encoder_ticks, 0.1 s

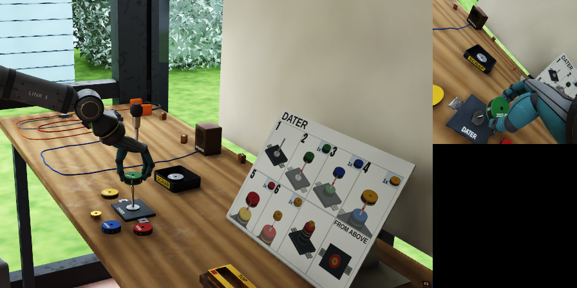R joints 60 1 35 108 2 34 -5, 469 -180 897, 0 -2 -100, 93 -38 1, 37, tips 13 12 105, 20 62 105, 6 62 106. Torso joints 370. Base. Camera -360 -1284 1459, 67 67 -33, 71 -70 4
2733,2054,2443,3281,2068,2434,1990,37,13,12,105,20,62,105,6,62,106,370,0,0,2048

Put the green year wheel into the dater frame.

2732,2057,2442,3293,2066,2420,1991,22,14,24,103,19,57,104,6,56,105,370,0,0,2048
